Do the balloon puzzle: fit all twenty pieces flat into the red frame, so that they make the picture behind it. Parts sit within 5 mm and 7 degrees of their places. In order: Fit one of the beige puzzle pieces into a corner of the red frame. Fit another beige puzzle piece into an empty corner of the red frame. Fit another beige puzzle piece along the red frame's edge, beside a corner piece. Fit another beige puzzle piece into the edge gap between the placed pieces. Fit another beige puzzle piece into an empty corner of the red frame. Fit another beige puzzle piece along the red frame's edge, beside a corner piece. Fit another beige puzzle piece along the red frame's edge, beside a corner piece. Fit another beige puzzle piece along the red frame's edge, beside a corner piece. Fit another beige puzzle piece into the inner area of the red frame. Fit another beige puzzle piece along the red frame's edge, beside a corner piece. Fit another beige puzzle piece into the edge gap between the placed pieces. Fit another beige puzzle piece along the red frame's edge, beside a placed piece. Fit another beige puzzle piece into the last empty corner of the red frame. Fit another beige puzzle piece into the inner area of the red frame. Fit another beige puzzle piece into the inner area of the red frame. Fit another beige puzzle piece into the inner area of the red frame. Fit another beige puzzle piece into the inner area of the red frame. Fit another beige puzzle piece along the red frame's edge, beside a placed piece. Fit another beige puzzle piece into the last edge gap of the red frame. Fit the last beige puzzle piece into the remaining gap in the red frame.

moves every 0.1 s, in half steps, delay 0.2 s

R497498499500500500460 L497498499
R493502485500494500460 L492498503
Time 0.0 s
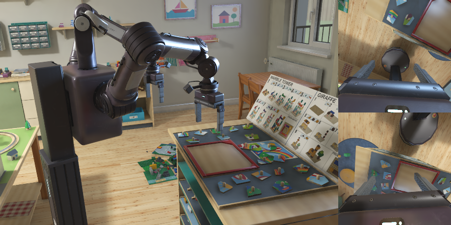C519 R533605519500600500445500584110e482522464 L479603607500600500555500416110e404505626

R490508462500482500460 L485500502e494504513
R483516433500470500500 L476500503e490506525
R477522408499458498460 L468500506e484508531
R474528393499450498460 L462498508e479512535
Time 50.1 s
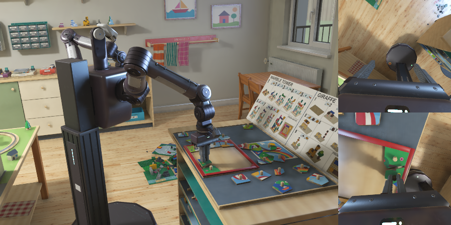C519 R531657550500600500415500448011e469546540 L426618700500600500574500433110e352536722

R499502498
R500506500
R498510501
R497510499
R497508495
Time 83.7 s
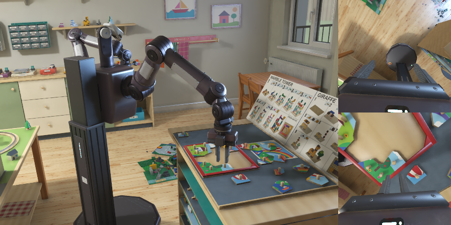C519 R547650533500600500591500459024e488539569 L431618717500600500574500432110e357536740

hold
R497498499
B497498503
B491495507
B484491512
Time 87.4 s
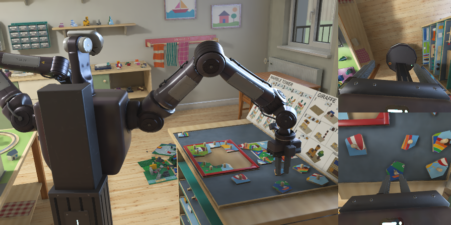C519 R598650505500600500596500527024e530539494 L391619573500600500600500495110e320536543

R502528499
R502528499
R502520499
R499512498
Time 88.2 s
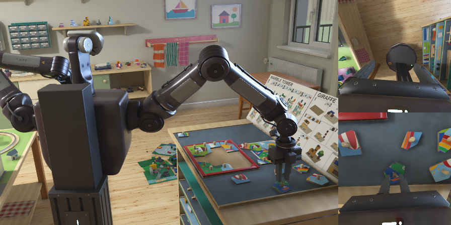C519 R599657505500600500596500527024e533543494 L391618572500600500600500495110e320536543

hold
R499512498
R499522498502500499495
R499520498
R498512497
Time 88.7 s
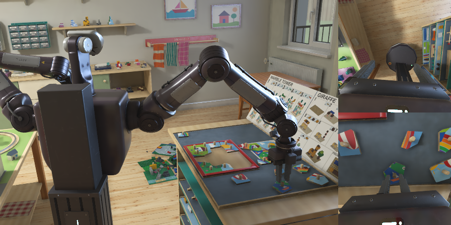C519 R599659505500600500596500527024e535544494 L391618572500600500600500495110e320536543

hold
hold
R499498498500500500481
hold
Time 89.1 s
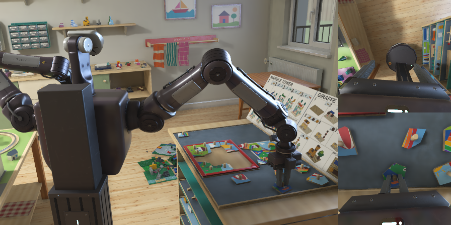C519 R599662505500600500596500527019e535545494 L391618572500600500600500495110e320536543

hold
hold
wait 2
R499478498
R496458500500504500500
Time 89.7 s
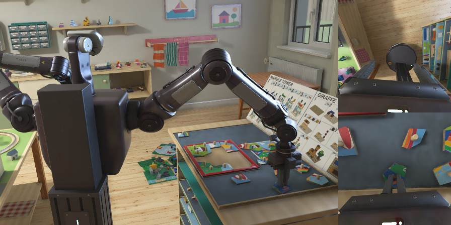C519 R599661505500600500596500527011e535545494 L391618572500600500600500495110e320536543

R479452516500516500500
R458460534500530500500
R436472553500548500500
R420484565500562500500
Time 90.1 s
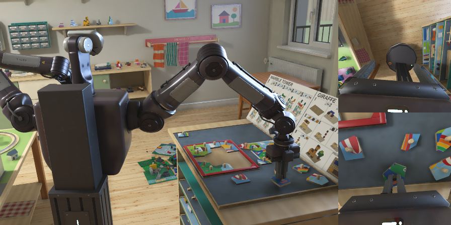C519 R595653509500600500599500515011e530539493 L391618572500600500600500495110e320536543

R411494573501570502500e481500462
R407498578501574502500e493520452
R406500579501574502500e512550440
R405500577500574500500e530572443
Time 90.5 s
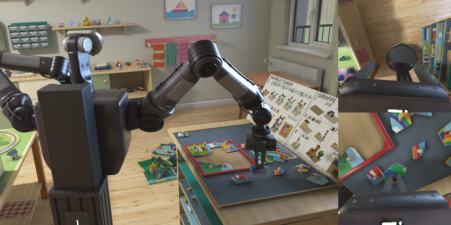C519 R576651525500600500593500465011e525539484 L391619572500600500600500495110e320536543

R406498579500574500500e538564471
R407498578501574502500e538544504
R406498579501574502500
R407498578500574500500e545526545
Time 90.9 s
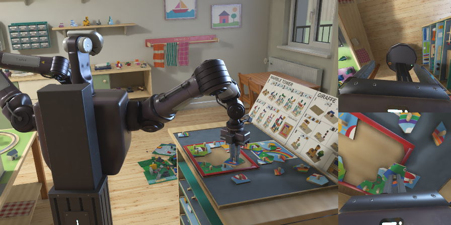C519 R556651542500600501560500420011e532552478 L391618572500600500600500495110e320536543

R413498572501570502500e544524557
R424500563501562502500e536514560
R442506547501546502500e528512556
R460514530501532502500
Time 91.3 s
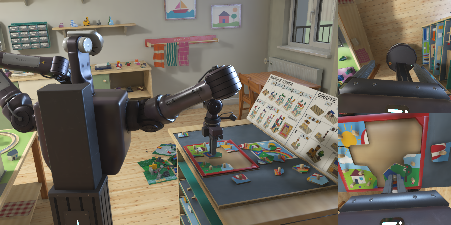C519 R538651559501600500514500401011e541557489 L391619572500600500600500495110e320536543

R480520513501516502500
R494522502
R499516498
R499508498
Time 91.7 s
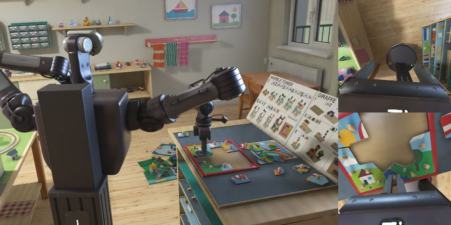C519 R532655563500600500499500400011e545560494 L391618572500600500600500495110e320536543

R499504498
hold
hold
R498498497
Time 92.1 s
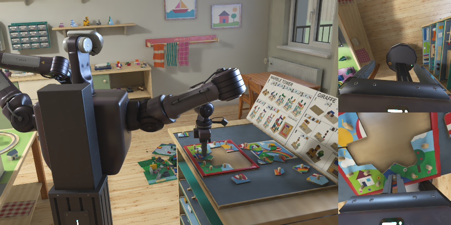C519 R532657563500600500499500400011e545560495 L391618572500600500600500495110e320536543

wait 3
R498500497
R497502495
R497502495
R497504499
R497506499
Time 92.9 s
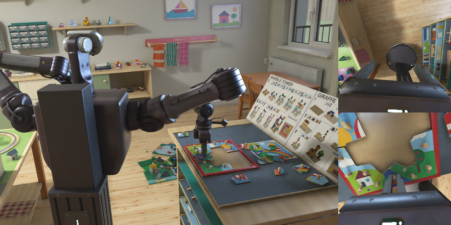C519 R532657562500600500499500400011e545560495 L391618572500600500600500495110e320536543

R499510498
R493508497
R490506495499500498513
R492502495
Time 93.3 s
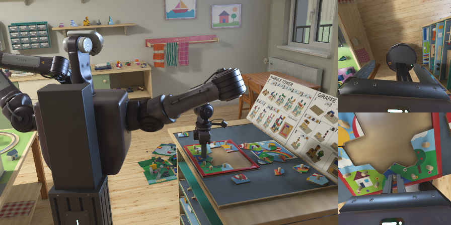C519 R532659563500600501499501400011e546561495 L391618572500600500600500495110e320536543

hold
hold
hold
hold
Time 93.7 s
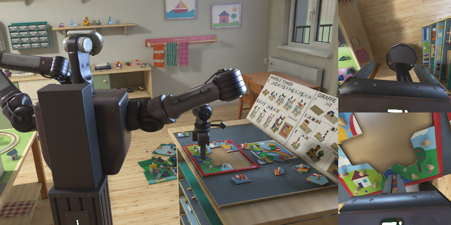C519 R531660562500600500499500400016e546561496 L391618572500600500600500495110e320536543

hold
hold
R497478499
R497460502
R491466523500498500500e500488519
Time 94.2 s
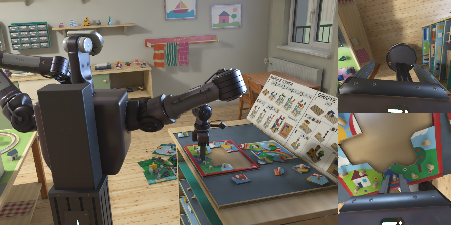C519 R531658562500600500499500400024e546561495 L391618572500600500600500495110e320536543

R487482546500494500500e507490552
R484494560500494500500e515502569
R483498566501492502500e522526569
R483498563500492500500e522540569
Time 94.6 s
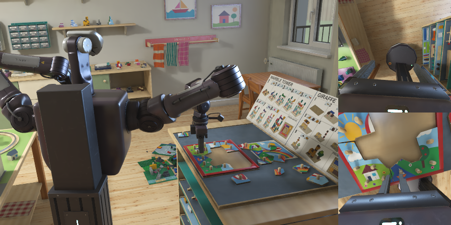C519 R529654571500600500502500400024e547559504 L391618572500600500600500495110e320536543

R485498562500492500500e509518570
R485498562502494499500e487474572
R480496562502492499500e470444572
R479498563502492499500e464444573
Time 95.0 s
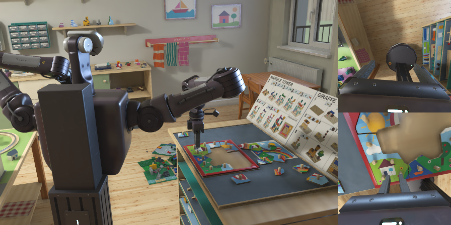C519 R526654586500600500508500400024e548561519 L392618572500600500600500495110e320536543

R478498578500490500500e459458585
R476498603501488502500e454476603
R469498619501486502500e443486612
R467498623502484499500e435496610
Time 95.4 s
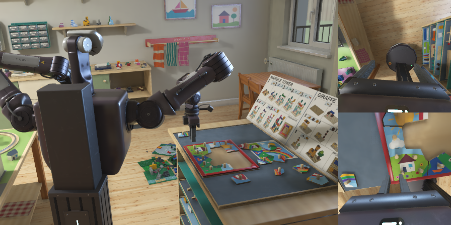C519 R521654604500600500515500401024e539552539 L391618572500600500600500495110e320536543

R469498615502486499500e440516600
R471498604501488502500e444526588
R479498582503490501500e456528568
R486496556502492499500e466522548
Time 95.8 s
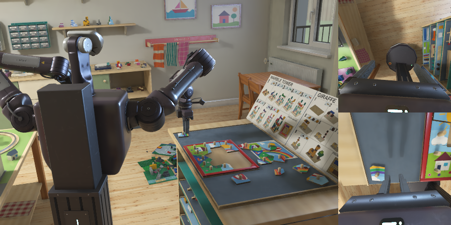C519 R514654630500600499526499403024e526554561 L391619572500600500600500495110e320537542

R493502530
R499512510
R500514500
R501508497
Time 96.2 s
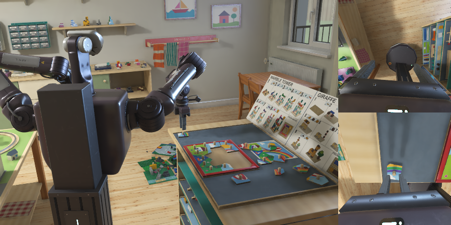C519 R512655639500600500529500404024e521557568 L391618572500600500600500495110e320536542

R501504497
hold
hold
R499500498
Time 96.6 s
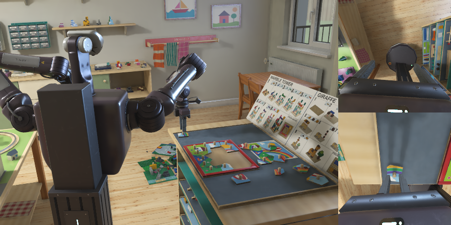C519 R512657639500600500529500404024e522558568 L391618572500600500600500495110e320536542

R499512498
R499522498500500500495
R502520499
R500512500
R499504498
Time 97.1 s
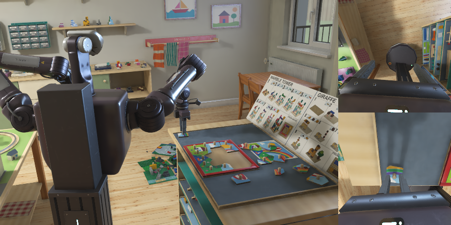C519 R512660639500600500529500404024e522560569 L391618572500600500600500495110e320536542

hold
R499498498500500500481
hold
hold
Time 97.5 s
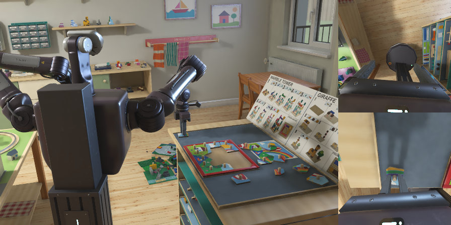C519 R513661639500600500529500404013e522560569 L391618572500600500600500495110e320536543

hold
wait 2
R499478498
R501458494
R512452474502498499500
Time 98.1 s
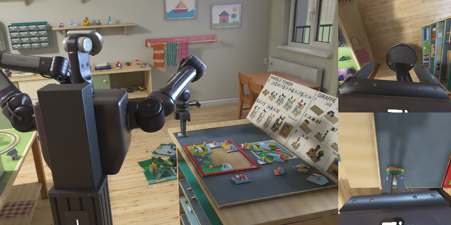C519 R513660639500600500529500404011e521560569 L391619572500600500600500495110e320536543

R527460450
R545474422500496500500
R556486402498496501500
R564494393498496501500e568506407
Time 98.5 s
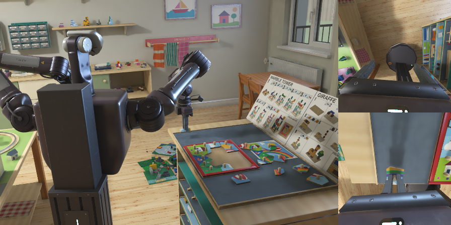C519 R518651629501600501531500405011e529554558 L391618572500600500600500495110e320536542

R566496387500494500500e568520398
R564498388499494498500e561530395
R560498393499496498500e553542397
R551498408499496498500
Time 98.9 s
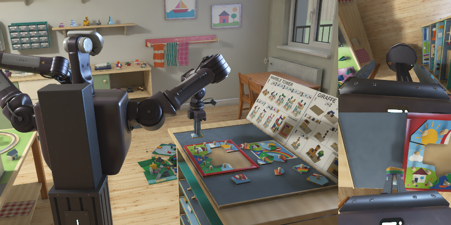C519 R532651605500600501535501406011e544558534 L391618572500600500600500495110e320537542

R540500425e524540430
R536498434497498499500e507512441
R538496433497496499500e491474442
R543496423499496498500e472436437
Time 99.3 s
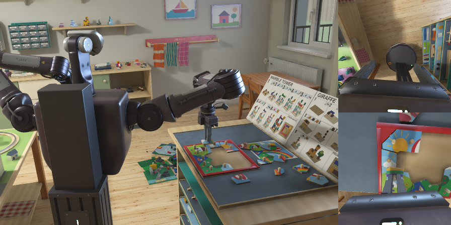C519 R542651588500600501537501407011e550566516 L391619572500600500600500495110e320537543

R548498415e463432434
R553498405500496500500e460446430
R560498393500494500500e462464425
R560500393500496500500e464474428
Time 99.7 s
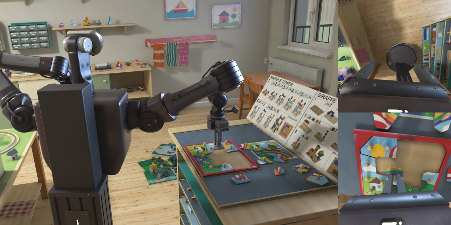C519 R552651570500600500541500409011e543553501 L391618572500600500600500495110e320537543

R553500400500496500500e465478444
R544502420
R531508445499498498500
R516516469
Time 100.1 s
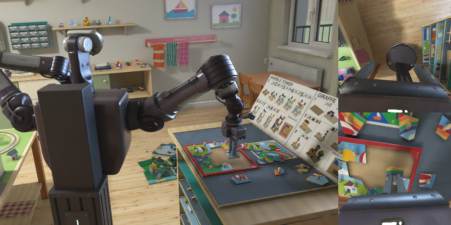C519 R564651549500600501543501410011e535548487 L391618572500600500600500495110e320536543

R506522487
R501520497
R497514499
hold
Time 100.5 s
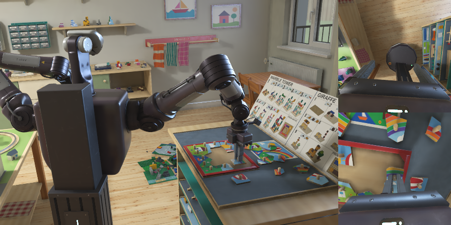C519 R567656545500600500544500410011e535549487 L391618572500600500600500495110e320536543

hold
R499498498
R499502498
R499506498
R499508498
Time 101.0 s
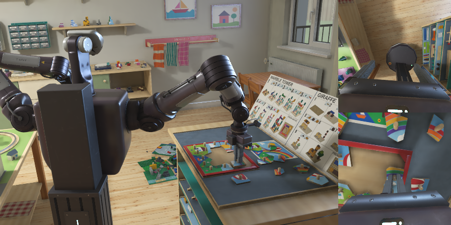C519 R567657545500600500544500410011e536549487 L391618572500600500600500495110e320536543

R498510497
R495508496
R494506494500500500513
R496502493
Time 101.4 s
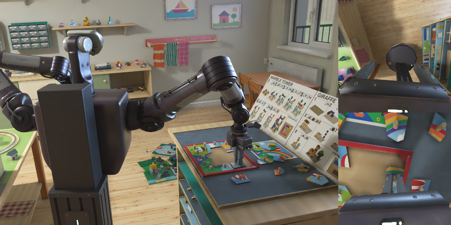C519 R566659545500600500544500410011e537550487 L391618572500600500600500495110e320536543

hold
hold
hold
hold
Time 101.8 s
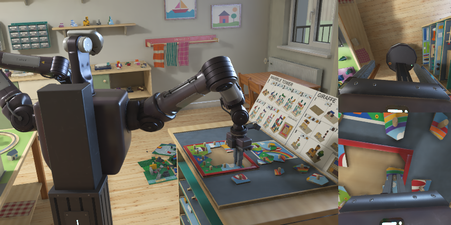C519 R566660544500600500544500410020e536550487 L391618572500600500600500495110e320536543

hold
hold
R499478498
R501460497500498500500
R516466492500488500500
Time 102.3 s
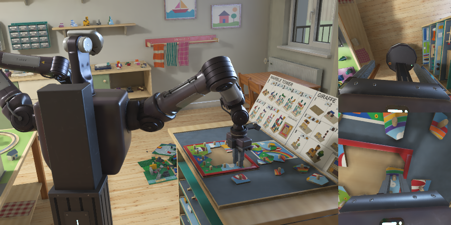C519 R566658544500600500544500410024e536549487 L391618572500600500600500495110e320536543

R540484484500474500500
R568496476500458500500
R589498469500444500500
R596498468500438500500
